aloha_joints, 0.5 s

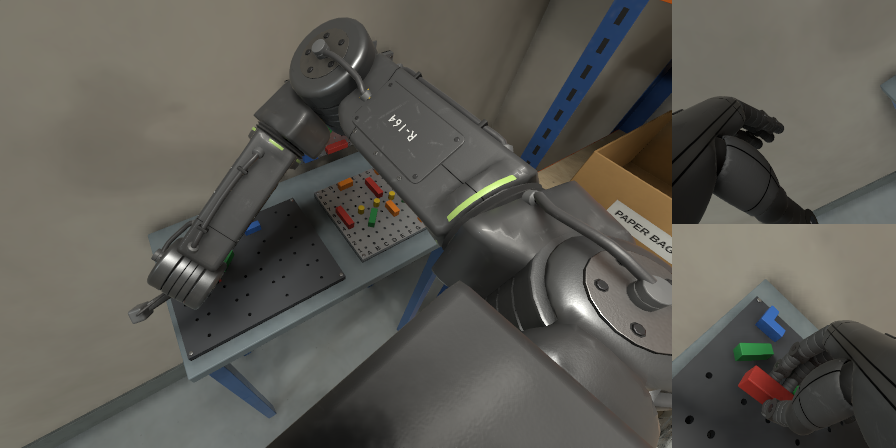R joints 95 15 -125 112 44 -73 122, 471 -22 951, 0 0 -100, 99 -14 0, 10, tips 13 28 104, 20 51 105, 5 51 105, -8 34 49, -18 33 44. L joints 143 61 -128 129 81 -67 67, 460 222 1208, 0 0 -100, -100 0 0, 81, tips 13 10 103, 18 -89 104, 3 -90 105, -11 -90 102, -24 -88 86. Torso joints 818. Base. Head -38 53. Camera 112 -44 1480, 47 -38 -80, -62 -78 0
[2.503, 1.062, -2.232, 2.252, 1.416, -1.168, 1.175, 1.00, 0.013, 0.010, 0.103, 0.018, -0.089, 0.104, 0.003, -0.090, 0.105, -0.011, -0.090, 0.102, -0.024, -0.088, 0.086, 1.664, 0.264, -2.177, 1.950, 0.769, -1.268, 2.131, 0.12, 0.013, 0.028, 0.104, 0.020, 0.051, 0.105, 0.005, 0.051, 0.105, -0.008, 0.034, 0.049, -0.018, 0.033, 0.044, 0.818, 0.000, 0.000, 0.000, -0.672, 0.924]

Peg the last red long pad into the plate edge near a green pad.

[2.503, 1.063, -2.232, 2.253, 1.414, -1.167, 1.176, 1.00, 0.013, 0.010, 0.103, 0.018, -0.089, 0.104, 0.003, -0.090, 0.105, -0.011, -0.090, 0.102, -0.024, -0.088, 0.086, 1.759, 0.649, -2.331, 2.256, 0.576, -1.228, 2.100, 0.00, 0.015, 0.045, 0.098, 0.018, 0.042, 0.102, 0.005, 0.043, 0.102, -0.008, 0.034, 0.048, -0.018, 0.034, 0.044, 0.818, 0.000, 0.000, 0.000, -0.672, 0.924]
